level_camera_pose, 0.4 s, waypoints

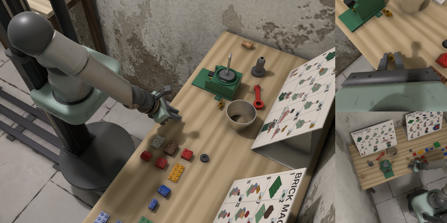R 4 953 661, 63 75 20, 32 -1 -95, 19. Camera 1765, -2 82 58, 100 3 0
R501738415563575520532499405019

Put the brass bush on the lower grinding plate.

R524714433565575510515500401000
